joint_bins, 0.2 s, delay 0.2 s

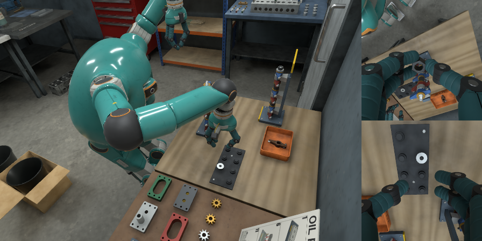R joints 124 90 -97 112 -73 79 64, 462 -297 158, 0 4 -100, -95 31 1, 34, tips 0 -26 145, 12 25 146, -12 25 147. L joints 155 60 -79 114 -41 94 131, 295 57 371, -2 0 -100, 76 65 -1, 7, tips 0 12 145, 12 -12 146, -12 -13 147. Torso joints 406. Base. Camera 431 -844 780, -14 72 -68, 99 9 -10

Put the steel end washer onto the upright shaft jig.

113 120 124 128 114 114 135 68 128 128 128 128 128 128 128 128 128 128 128 128 128 128 128 128 0 128 128 128 128 128 128 128 128 128 128 128 128 128
